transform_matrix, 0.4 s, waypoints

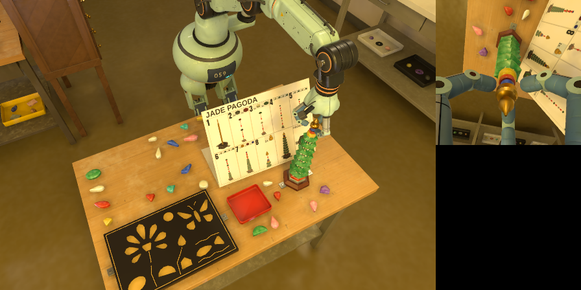R 656 3 303, 1 0 -100, -97 25 -1, 34, tips 0 -25 133, 21 12 132, -21 12 132. Base. Camera 1085 -526 1029, -55 26 -79, 45 89 -2
matrix: -0.250 -0.968 0.012 0.656 -0.968 0.250 0.002 0.003 -0.005 -0.011 -1.000 0.303; gripper: 0.034; thumb: 0.000 -0.025 0.133; index: 0.021 0.012 0.132; middle: -0.021 0.012 0.132
base: 0.000 0.000 0.000

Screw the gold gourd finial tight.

matrix: -0.303 -0.953 0.012 0.657 -0.953 0.303 0.002 0.002 -0.005 -0.011 -1.000 0.303; gripper: 0.023; thumb: 0.000 -0.021 0.132; index: 0.016 0.010 0.132; middle: -0.016 0.009 0.132
